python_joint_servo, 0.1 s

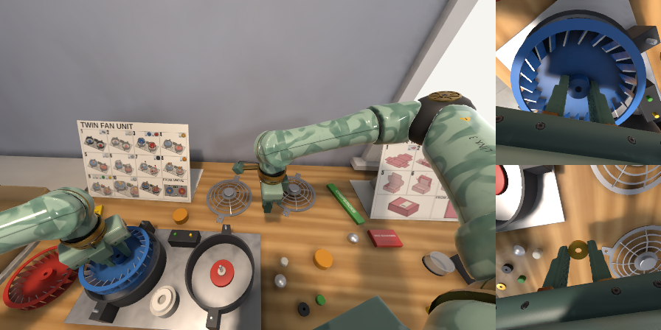R joints 101 45 -109 117 111 -88 26, 418 -186 941, 0 1 -100, 95 -31 0, 27. L joints 86 51 -97 114 104 -93 -65, 423 227 901, 1 0 -100, 38 -93 0, 27. Torso joints 341. Base. Camera 144 -28 1384, 70 -25 -67, -34 -94 0
right.servo_j([1.762, 0.782, -1.900, 2.037, 1.939, -1.535, 0.452])
right.gripper.move(0.027)
left.servo_j([1.492, 0.897, -1.700, 1.991, 1.821, -1.631, -1.141])
left.gripper.move(0.027)
torso.move(0.341)
base.move(0.000, 0.000, 0.000)

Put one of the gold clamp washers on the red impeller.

right.gripper.move(0.017)
left.servo_j([1.493, 0.897, -1.700, 1.988, 1.821, -1.632, -1.142])
left.gripper.move(0.000)
